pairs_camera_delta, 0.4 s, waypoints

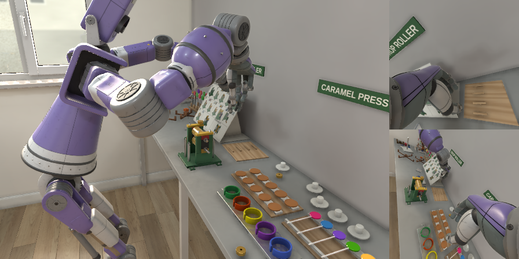R 124 -88 808, 0 94 35, 49 -30 82, 37, tips 15 21 124, 23 73 125, 6 73 125, -10 40 66. L 192 -96 1333, -1 94 35, -72 24 -65, 34, tips 15 -22 124, 24 -71 126, 6 -71 125, -10 -40 66. Base. Camera 592, 1 -94 -35

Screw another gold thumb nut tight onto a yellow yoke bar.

R: position x=+0 y=+0 z=+0 grip=+1 thumb thumb_x=+0 thumb_y=+0 thumb_z=+0 index index_x=+0 index_y=-1 index_z=+0 middle middle_x=+0 middle_y=+1 middle_z=+0 ring ring_x=+0 ring_y=+0 ring_z=+0 | L: position x=+0 y=+0 z=+0 grip=+1 thumb thumb_x=+0 thumb_y=+0 thumb_z=+0 index index_x=+0 index_y=+0 index_z=+0 middle middle_x=+0 middle_y=+0 middle_z=+0 ring ring_x=+0 ring_y=+0 ring_z=+0 | base forward=+3 left=-14 turn_left=+0.0
